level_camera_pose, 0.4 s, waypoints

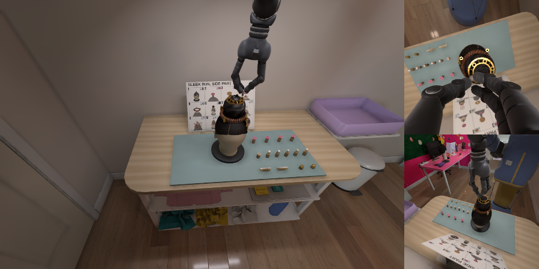R 170 284 607, -7 100 -1, -96 -7 28, 0, tips 0 -11 176, 15 12 178, -15 10 178. Base. Camera 658, 0 66 75, 100 0 0
R543571402493600499404493528000t500500500i500500500m500500500 B500500500

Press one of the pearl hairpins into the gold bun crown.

R542573402494600500404494528000t500506498i500495498m500496498
